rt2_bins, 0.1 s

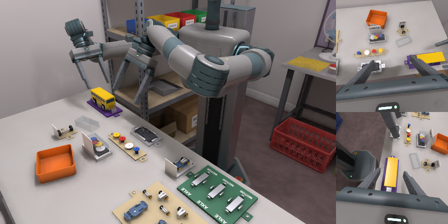R 473 -312 115, 9 57 -82, 99 -15 0, 84. L 500 -102 140, 50 -15 -85, -15 -98 9, 128. Base. Camera 1085 583 589, -67 -54 -52, -63 78 0

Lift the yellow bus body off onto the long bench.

0 128 130 122 128 128 129 88 128 128 128 128 128 128 0 128 128 128
